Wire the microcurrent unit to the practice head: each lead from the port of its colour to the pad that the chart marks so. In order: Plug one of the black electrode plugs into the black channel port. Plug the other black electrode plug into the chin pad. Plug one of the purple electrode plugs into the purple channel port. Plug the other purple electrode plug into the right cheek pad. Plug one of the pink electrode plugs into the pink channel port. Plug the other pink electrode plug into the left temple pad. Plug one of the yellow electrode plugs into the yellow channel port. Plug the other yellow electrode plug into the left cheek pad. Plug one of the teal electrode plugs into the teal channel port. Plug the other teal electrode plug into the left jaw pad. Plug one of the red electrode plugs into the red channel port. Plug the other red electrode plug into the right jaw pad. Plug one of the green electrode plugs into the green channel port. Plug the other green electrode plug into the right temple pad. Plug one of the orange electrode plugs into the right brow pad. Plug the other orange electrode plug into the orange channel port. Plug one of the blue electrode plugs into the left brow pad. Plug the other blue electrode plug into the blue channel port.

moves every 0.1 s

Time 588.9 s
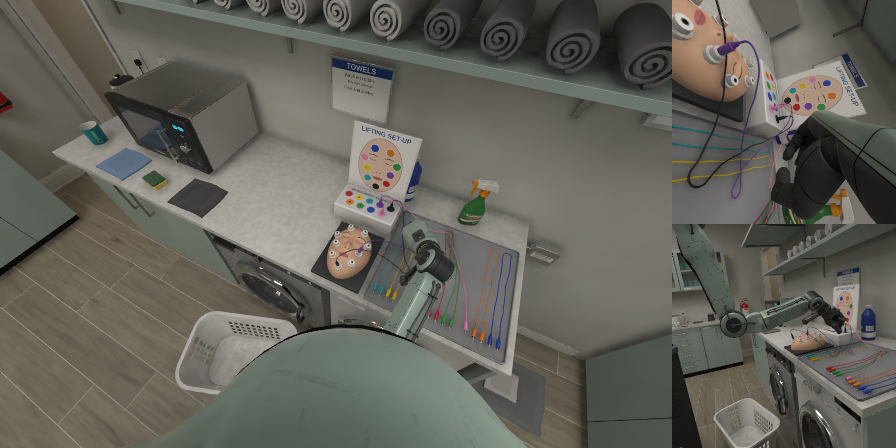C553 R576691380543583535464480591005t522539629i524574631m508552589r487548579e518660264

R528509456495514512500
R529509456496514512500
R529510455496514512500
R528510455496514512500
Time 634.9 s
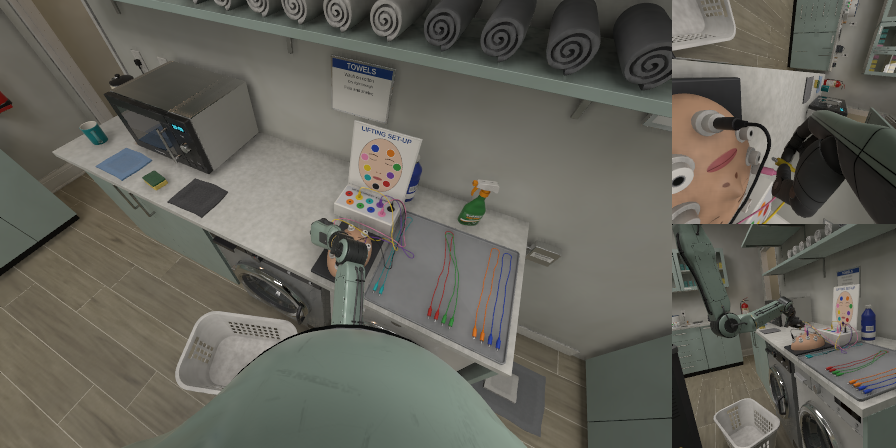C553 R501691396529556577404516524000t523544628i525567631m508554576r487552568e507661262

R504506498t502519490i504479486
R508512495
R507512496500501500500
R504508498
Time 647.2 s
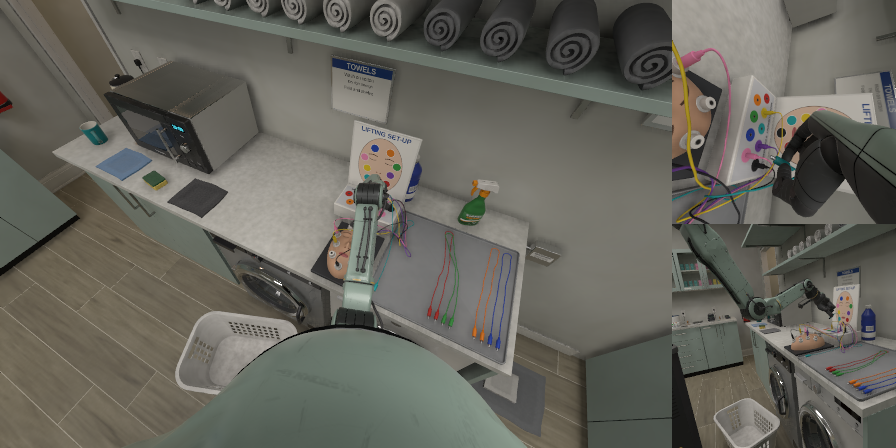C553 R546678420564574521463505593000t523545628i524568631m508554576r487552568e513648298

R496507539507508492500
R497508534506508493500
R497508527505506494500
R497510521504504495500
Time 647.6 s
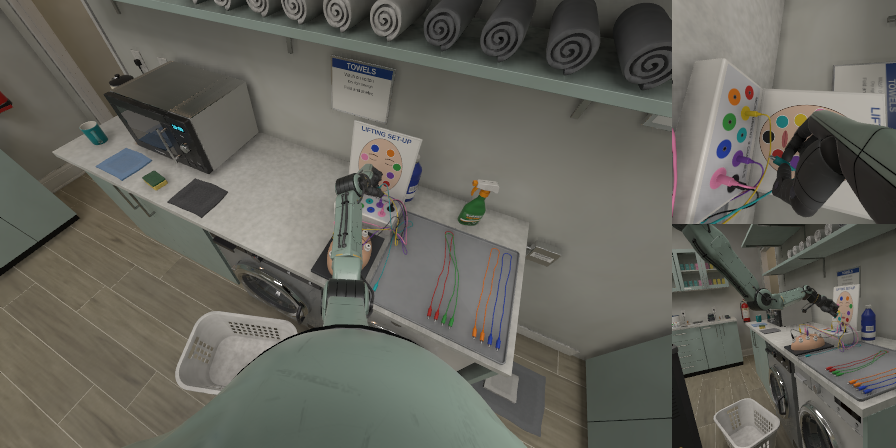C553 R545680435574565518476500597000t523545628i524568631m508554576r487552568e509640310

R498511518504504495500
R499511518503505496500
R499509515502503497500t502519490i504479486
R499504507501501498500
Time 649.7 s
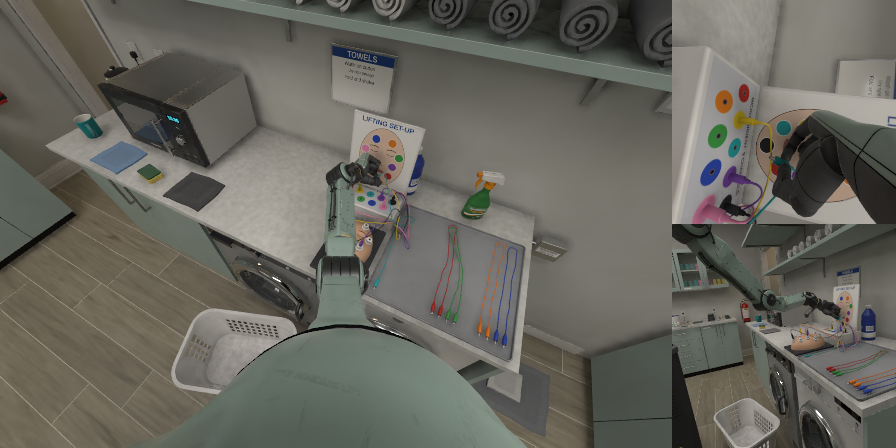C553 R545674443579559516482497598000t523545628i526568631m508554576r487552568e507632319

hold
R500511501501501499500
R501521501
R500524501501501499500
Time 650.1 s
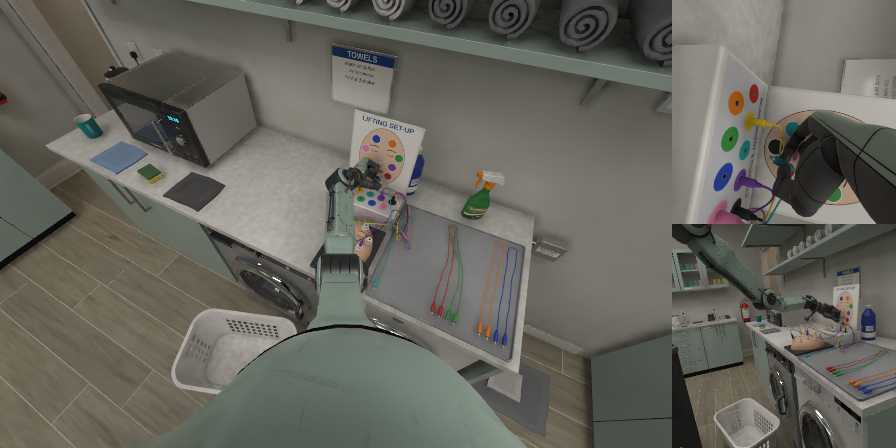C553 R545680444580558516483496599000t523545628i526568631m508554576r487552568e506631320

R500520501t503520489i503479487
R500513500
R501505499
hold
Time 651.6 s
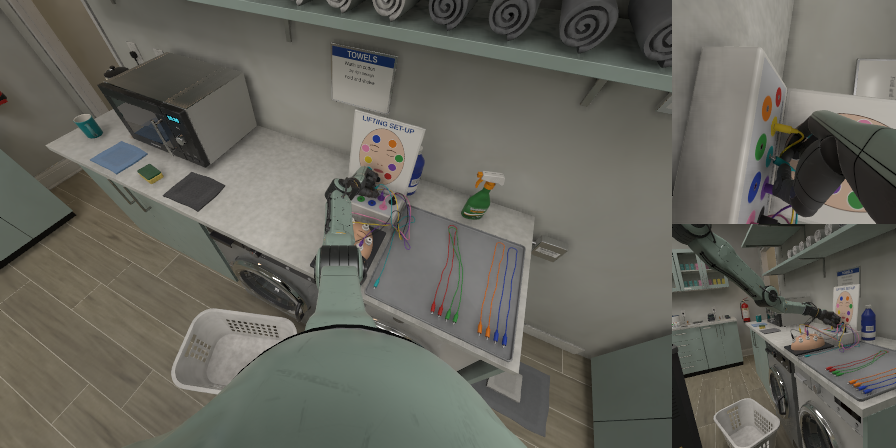C553 R544690443580557515484497599000t522545628i525567631m508554576r487552568e506628323

R498504497
R497504497
R496504497
R494504497t503521488i504479486
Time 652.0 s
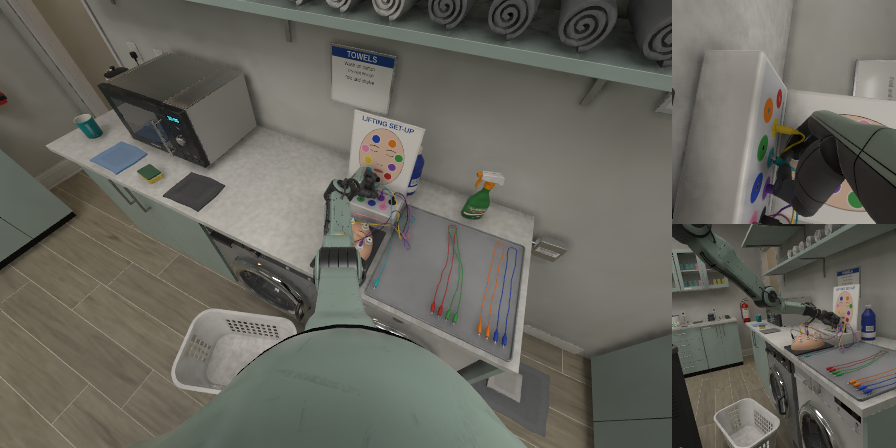C553 R543690443580558515484496599000t522545628i525568631m508554576r487552568e505628322

R491504497
R490504496
R489504496
R487504496
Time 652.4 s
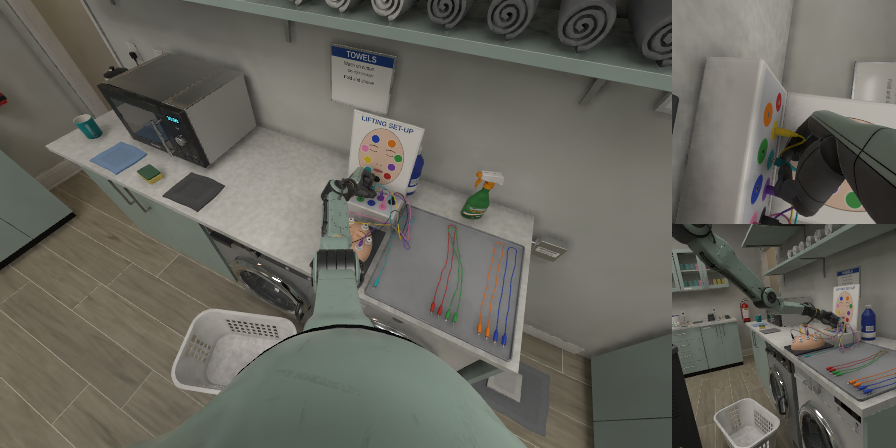C553 R541689442580557515484496599000t520545629i525568631m508554576r487552568e504629322

R488504496t505521487i504478486
R495505498
R500505500t506522487i505477484
R501505500
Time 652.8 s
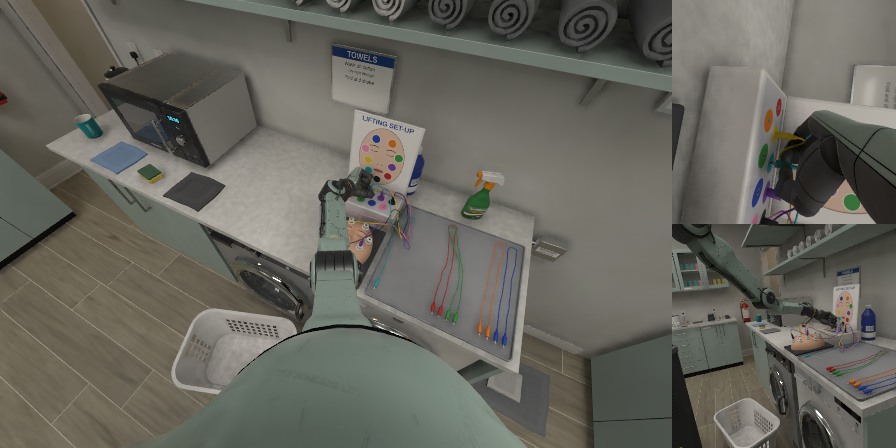C552 R539689442581557515484496599000t519545629i525568632m508554576r487552568e504630321

R499505499
hold
hold
R500504501
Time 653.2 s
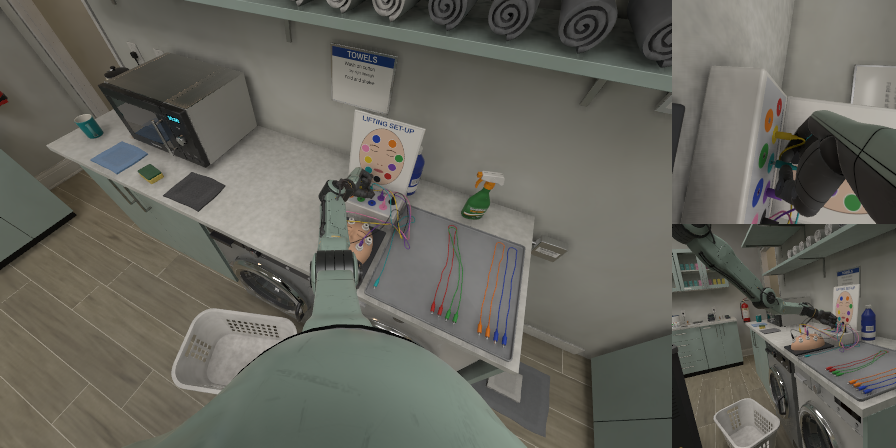C552 R539689442580557515484496599000t519545629i524568632m508554576r487552568e504630322

R501503502
R498503501
R495504499
R496504497
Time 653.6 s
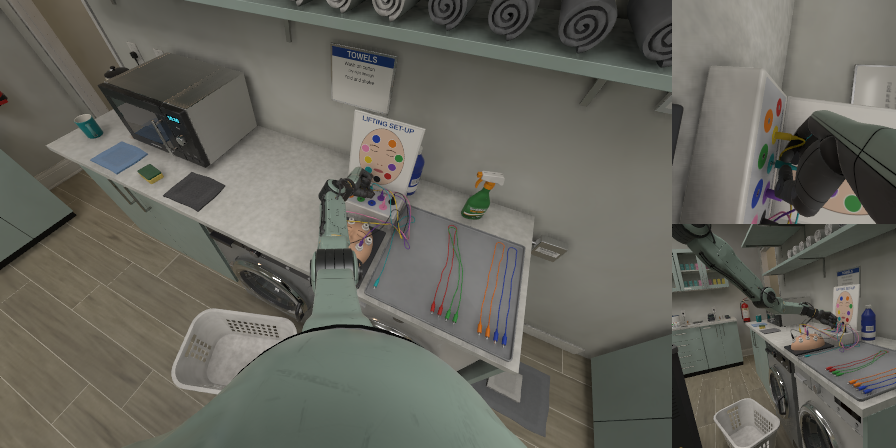C552 R539689442580557515484497599000t519545629i524568632m508554576r487552568e503629322

R498504495
R501504496
R503505498
R502505500
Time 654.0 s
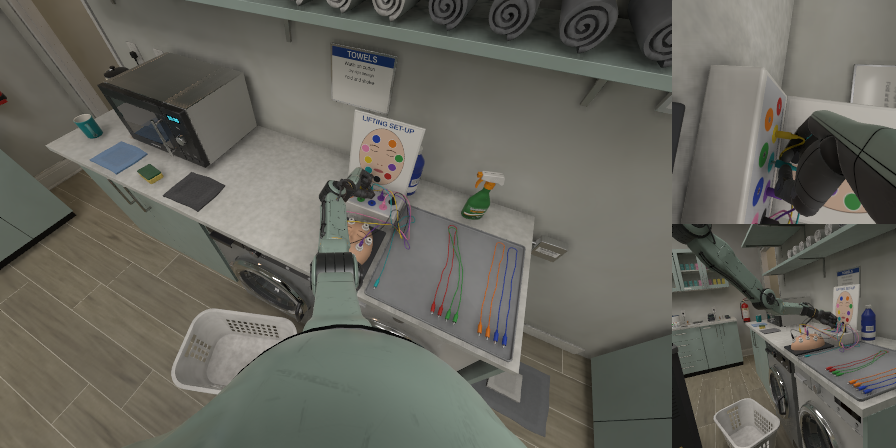C553 R540689442580557516484496599000t520545629i524568632m508554576r487552568e504630321

R500505502
R499505501
R498504499
R498504498
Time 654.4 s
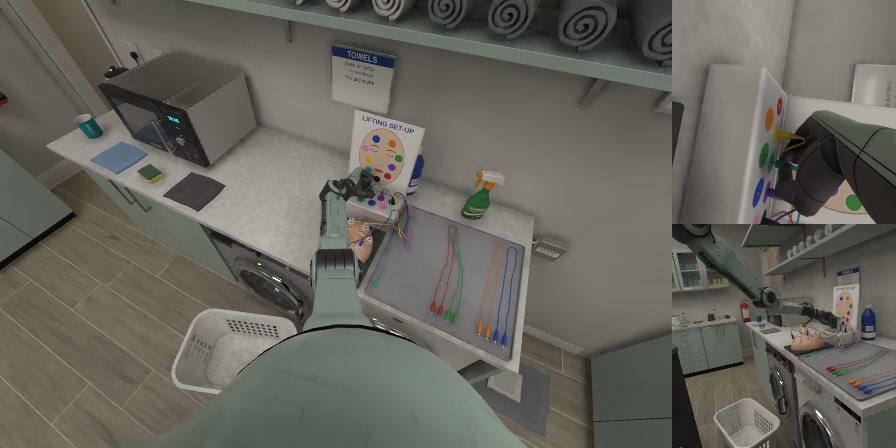C552 R540690442580557515484496599000t520545629i524568632m508554576r487552568e504629322

R498504498
hold
hold
Rt506524485i506476483
R498505498i506475483
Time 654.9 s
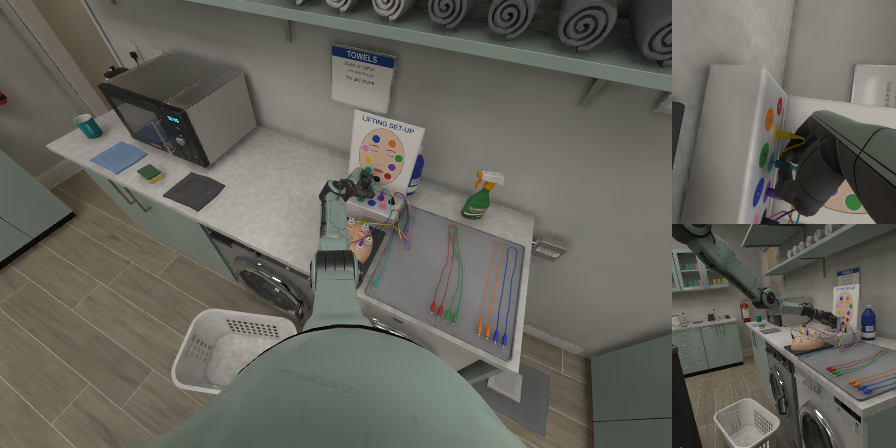C553 R540690442580557516484496599000t520545629i524568632m508554576r487552568e504630321

R498507498
R497510498
R497513498
R497514497
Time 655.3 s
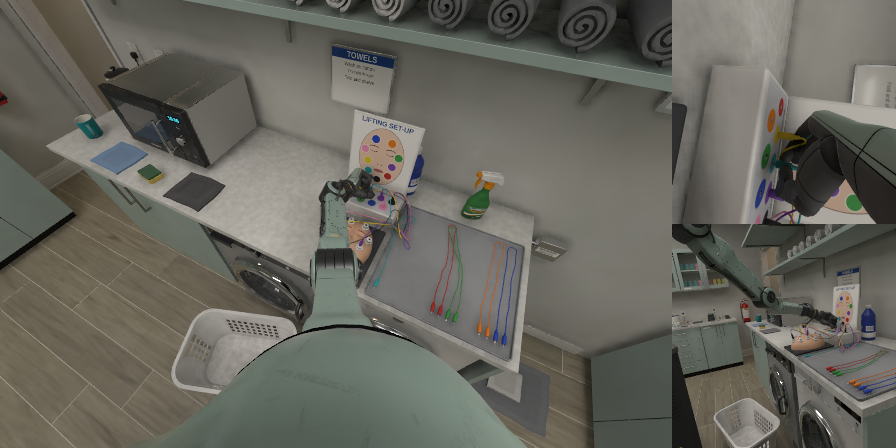C552 R539691443581557516484496599000t519545629i524568633m508554576r487552568e503629323

R497516497
R498518497
R498516497
hold
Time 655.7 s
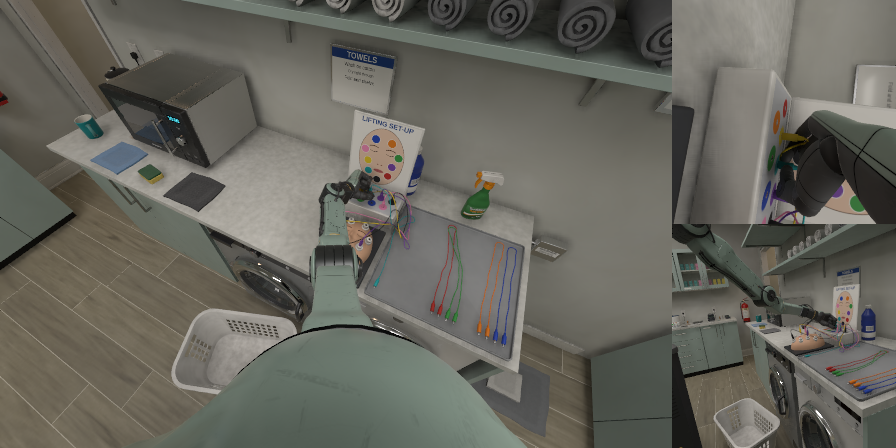C552 R539692443580557516484495599000t518546629i524568633m508554576r487552568e503628324

hold
R499507498
R499501499
R499499499
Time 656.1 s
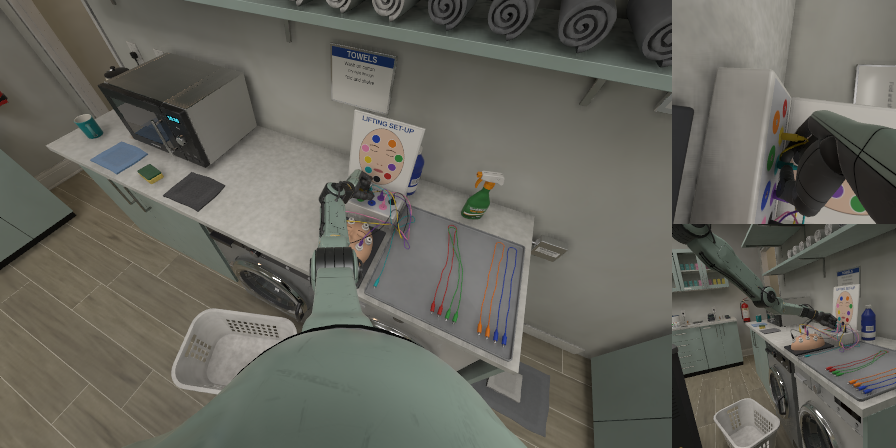C553 R539692442580558516484496599000t518545629i524568633m508554576r487552568e503629322

R499498499
hold
hold
R498500499
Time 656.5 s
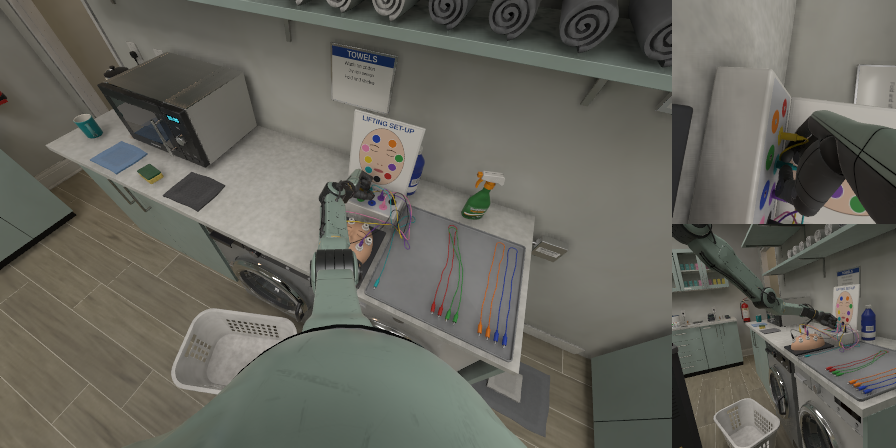C553 R539692441580558515484497599000t519545629i524568633m508554576r487552568e503629321

R498501499t505518489i504481487m500499503r500499502
Rt504505496i501495494m500498509r500499506
R498499499t503495499i500504497m499500509r500497511
R498488499t503494500i499506498m499499510
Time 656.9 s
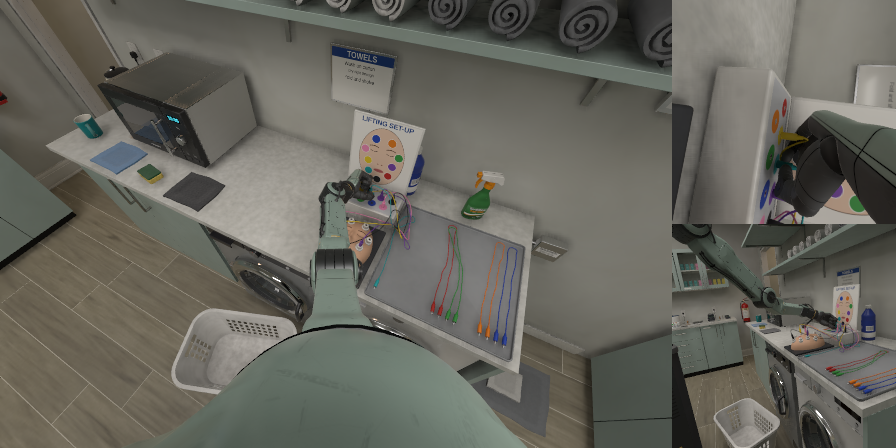C553 R539692442580558515484497599000t521544628i524569631m508553583r487550574e503629322

R499475500t502493501m499500508r500499506
R500468498498498502500t501497500r500500502
R501466497497496504500t500499500m500500501
R502467496497495504500i500499500
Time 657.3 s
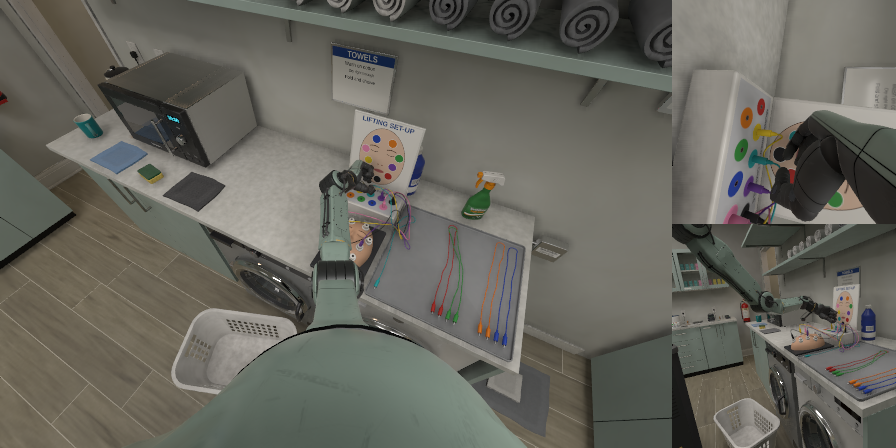C553 R539679441578560517480498598006t523539628i524574631m507552591r487549580e505634317

R502468492496494505500
R501468486495493506500t500501500
R501468482495493507500
R501472474495492508500
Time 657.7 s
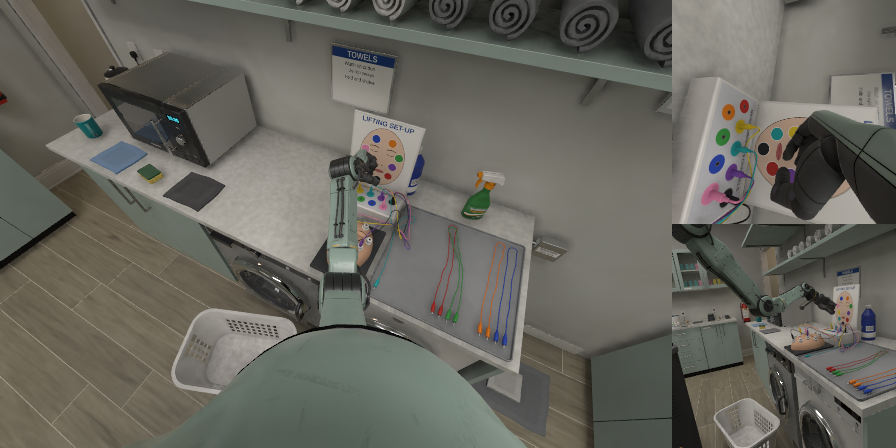C553 R539665435570568521470502595005t523539629i524574631m508552590r487549580e508639312

R502476466494491508500
R502481459493491508500
R502487454492491509500
R502495450492490510500
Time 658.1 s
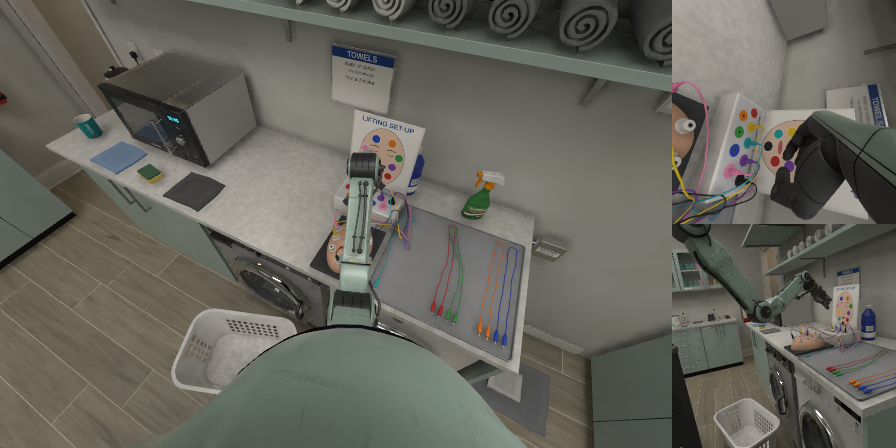C553 R538656418557578524455506589004t523540629i524574631m508552590r487549580e513645303

R503502449492490510500
R503508449492490510500
R503512450491490510500
R503516451491490511500
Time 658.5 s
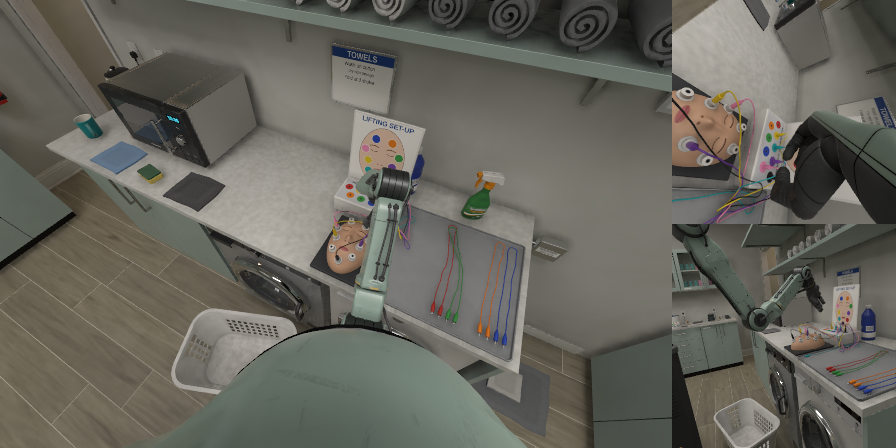C553 R538659396541588524439507579004t523540629i524574631m508552590r487549580e518651291

R503520453491490511500
R504525454491490510500
R504529456491489510500
R504533460491489510500
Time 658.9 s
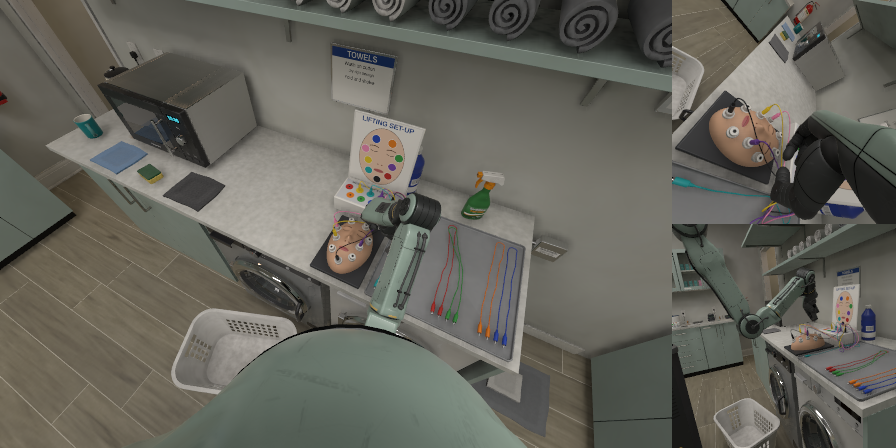C553 R539669375524595520425505566004t523540629i524574631m508552590r487549580e521655280

R504537464491490510500
R505542469491490510500
R506545476492490510500
R505544486493491509500
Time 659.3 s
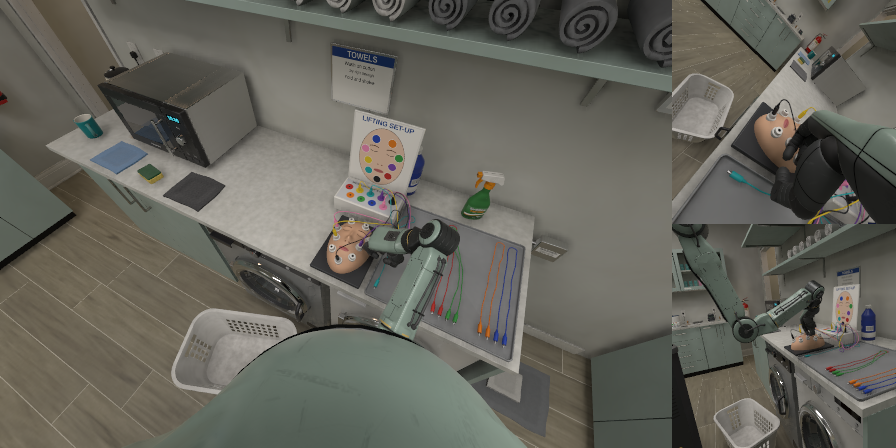C553 R540687361506599511415500553004t523540629i524574631m508552590r487549580e523657274

R505542495494492507500
R503529501496495505500
R501513502498498502500
R500503500
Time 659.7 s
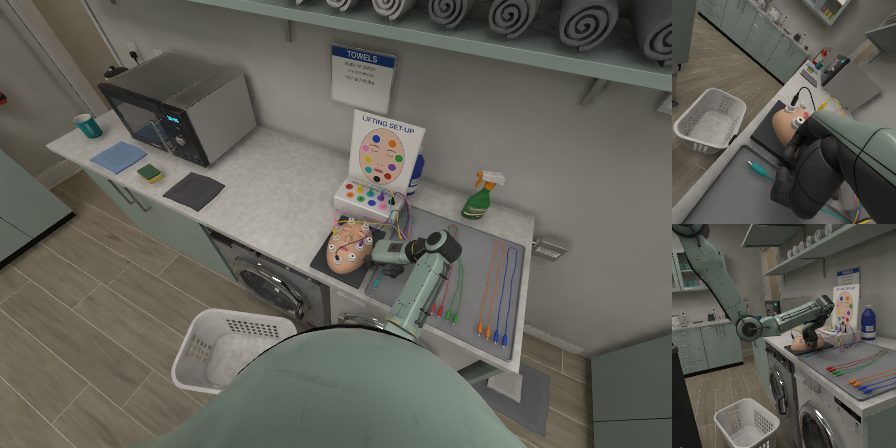C553 R541700359497600505411496545004t523540629i524574631m508552590r487549580e525656276

hold
hold
hold
R500502500t500499500i500501500
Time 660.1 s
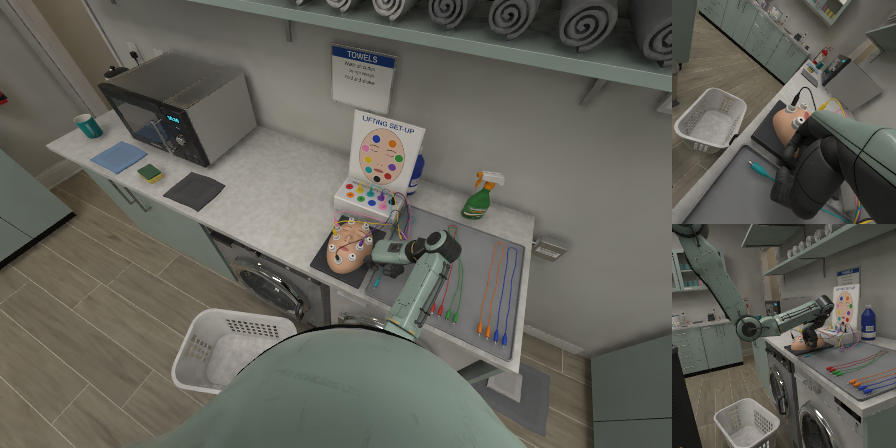C553 R541700360498600505411496546004t523540629i524574631m508552590r487549580e525656276

R499508496500501500500t500498500i500502500
R497514492500502500500
R496517491500502500500
R497516492500502500500
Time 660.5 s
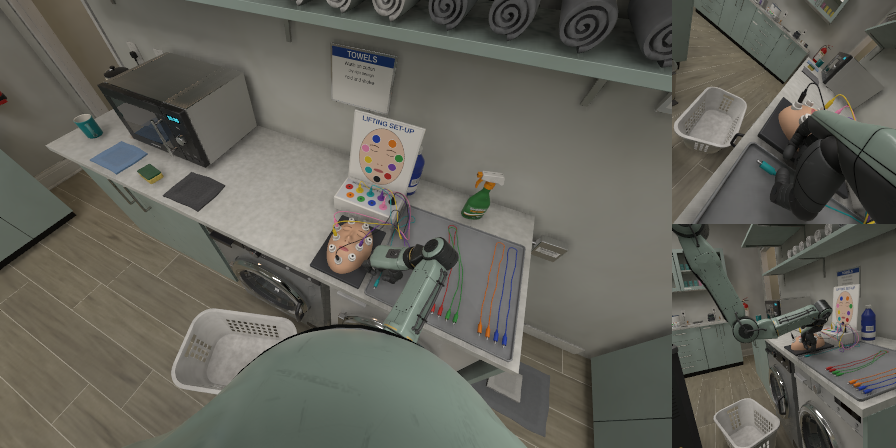C553 R540705357498600505412496547007t522538629i524575631m508552590r487549580e524657273

R498514496
R499512499
R500508500
R501506500
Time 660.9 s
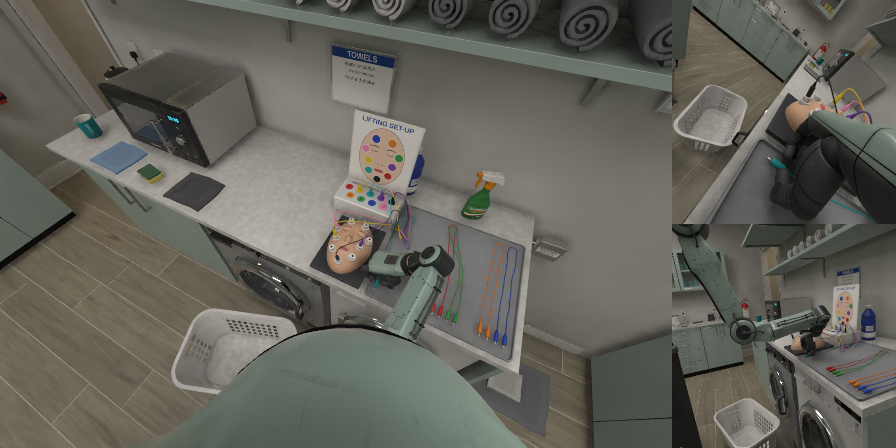C553 R539710356498600505413496548007t522538629i524575631m508552590r487549580e522658271

R503503499
R505502497
R507501497
R507501497
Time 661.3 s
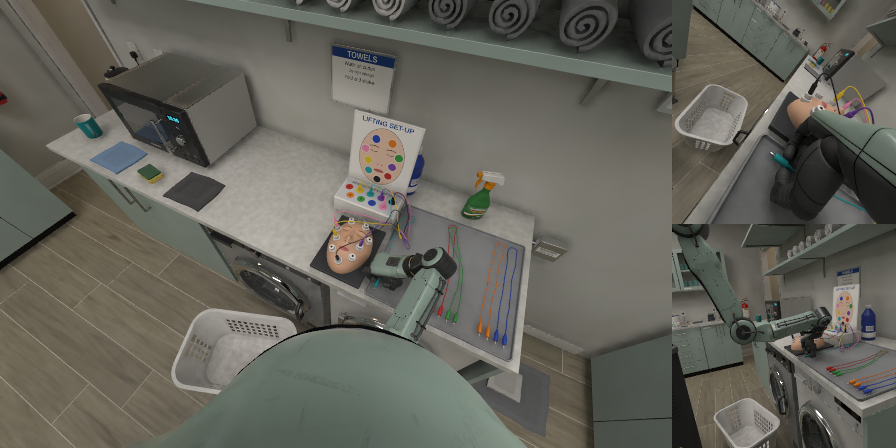C553 R542711355498600505413496548007t522538629i524575631m508552590r487549580e523657271

R506504497
R505507496
R504506497i500499500
hold
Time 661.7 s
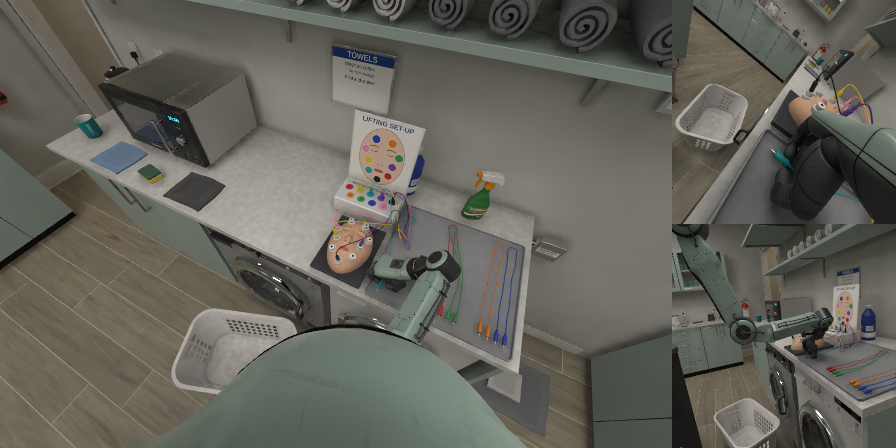C552 R544712354497600505413495548007t522538629i524576630m508552590r487549580e524657272

hold
hold
hold
Rt500501500i500498500
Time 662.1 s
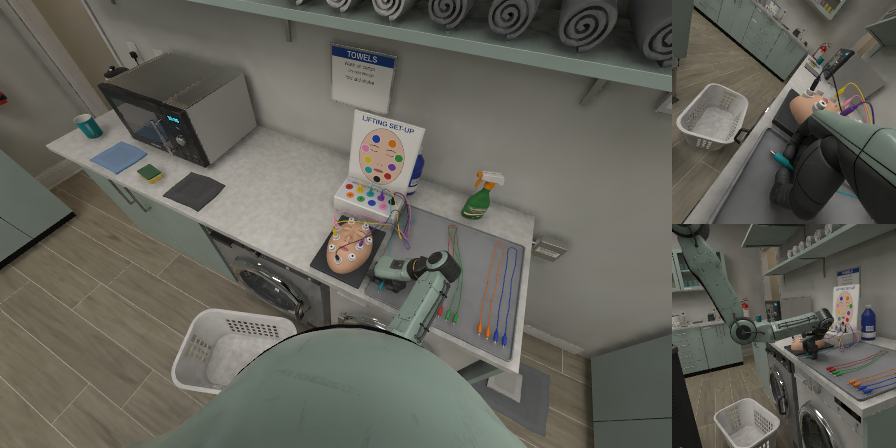C553 R544713354498600505413496548006t523538628i524574630m508552590r487549580e524657271

Rt499504500i500496500
Ri500496500
Rt500503501i501496501
Rt500502501i500496501
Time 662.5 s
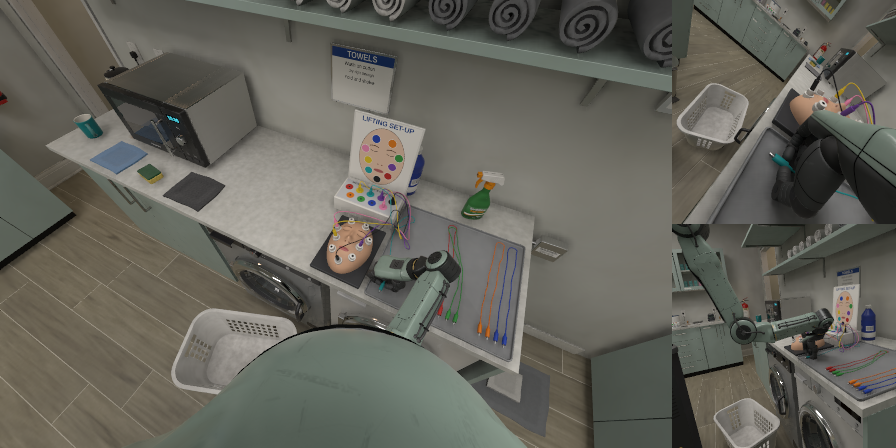C553 R544713354498600505413496548001t522541628i524570630m508552590r487549580e524657271

Rt500503501i500496501
Rt501500499i500500499
Rt501502498i501498498m500500497r500500498
R500501500t501503498i501497498m500499496r500500496
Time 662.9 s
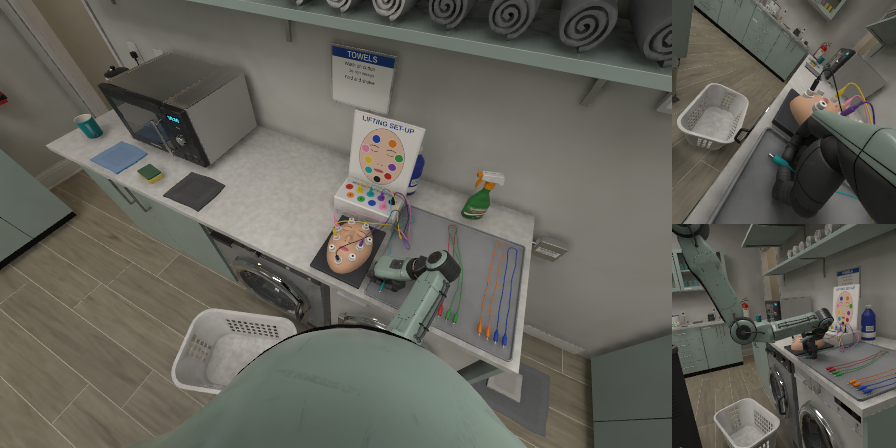C553 R544713354498600505413496548000t522542628i525569630m508552589r487549579e524657271

R500497500m500500496
R500493500i500496499m500500496r500500496
R500490500t500504499m501500496r500500497
R500489500m500500496r500500497
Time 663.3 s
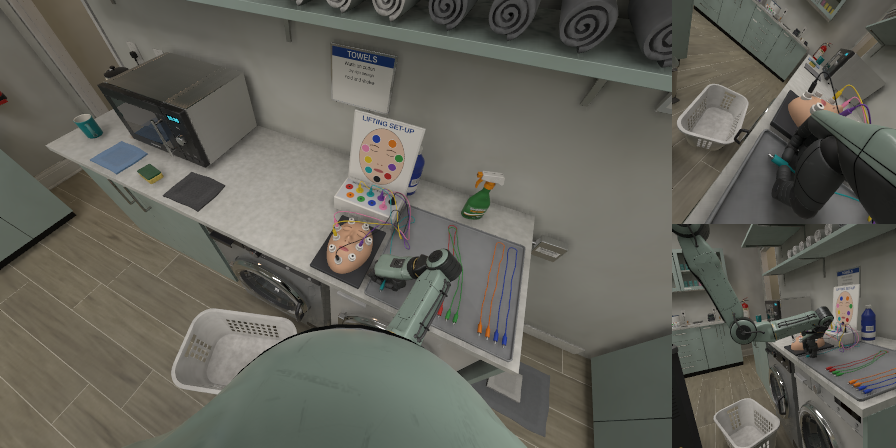C553 R544710354498600505413496548000t522542628i525568630m508552584r487549574e524657271

R500489500m500500496r500501497
R500491500t501504498i501496498m500500496r500501497
hold
Rm500501497r500501497
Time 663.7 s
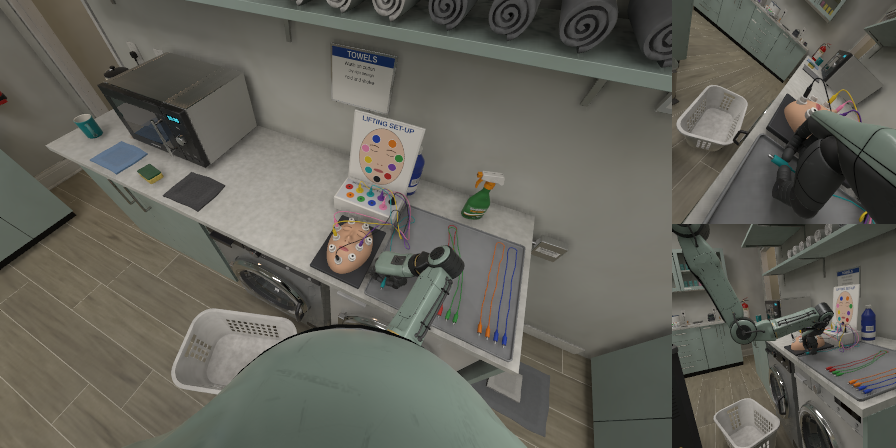C553 R544707354498600505413496548000t522543628i525568630m508552579r487550571e524657271

hold
hold
R499486500502499499500t501506498i501494498m500501500r500501500
R498471500504497498500t502513494i502488494m500500501r500500501
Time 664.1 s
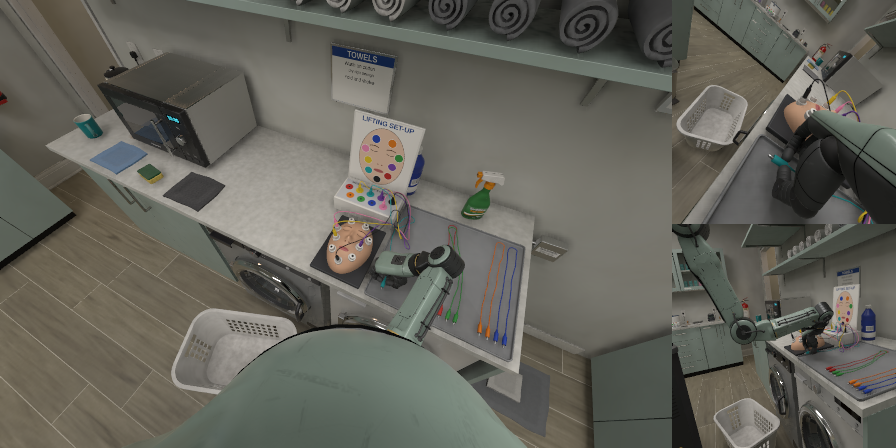C553 R544704354499600506412496548000t522543628i525568630m508553577r487551568e524657271

R495464501508493496500t503520489i504482489
R490463503512490494500t503520489i504481488r500501500
R484464506514489494500t503520489m500501499r500501499
R479467509514489494500i504480487
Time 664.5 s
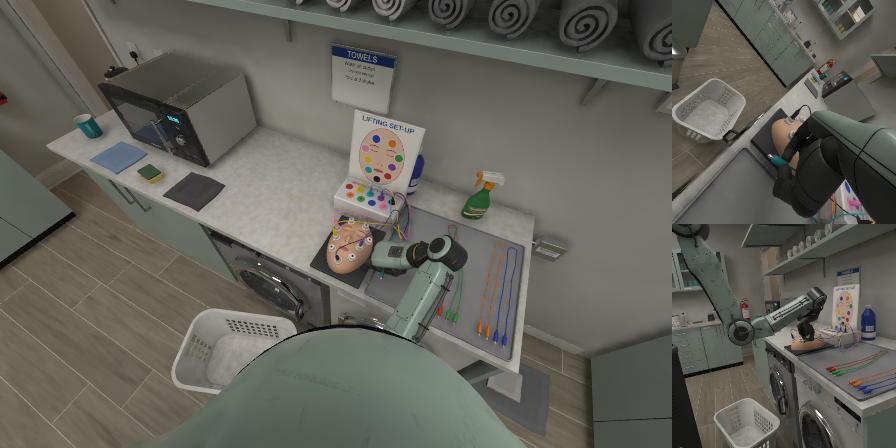C553 R540688356505597523406496535000t522544628i525567630m508553577r487552569e521658269

R475472512514489494500m500501498r500500499
R472476515514488494500
R469481516514488494500
R468484517514489494500
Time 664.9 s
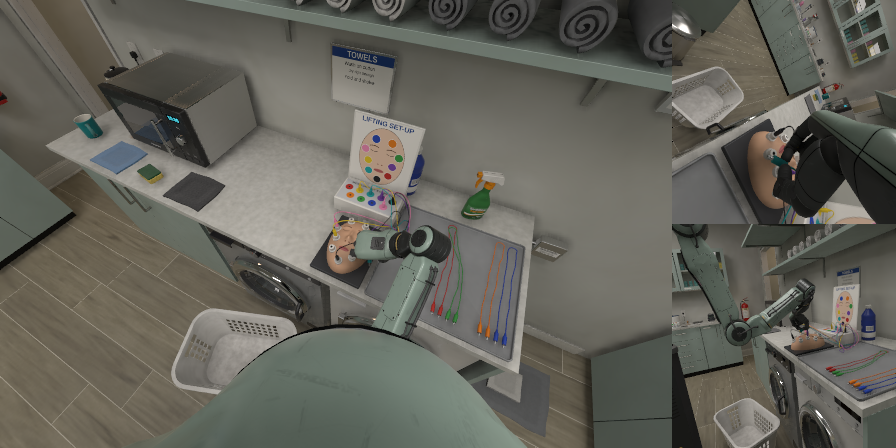C553 R528677363508589544402500518000t522545628i525567631m508554576r487552568e517659268

R467487517514489494500
R466489518514489494500
R466492519514489494500
R466495519514489494500
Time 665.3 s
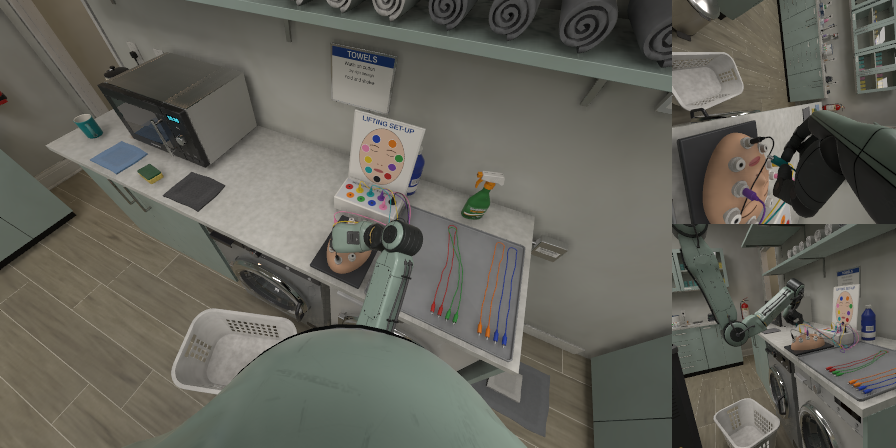C553 R513671372508577563400509502000t522545628i525567631m508554576r487552568e513660267

R466498519515488494500
R466500519515489494500
R469506519514489495500
R474513518512490495500
